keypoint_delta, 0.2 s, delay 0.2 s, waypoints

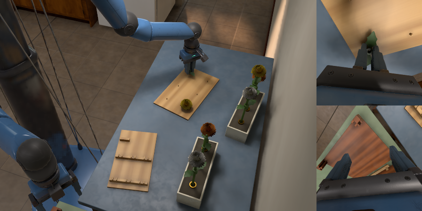R -277 838 388, 5 100 -5, 80 -1 61, 94. L 146 1014 1129, 0 100 0, -90 0 -44, 15. Base. Camera 1048, 0 75 66, 100 0 0

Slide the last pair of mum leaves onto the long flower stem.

R500500500 L508454440502499502496500492 B500500500
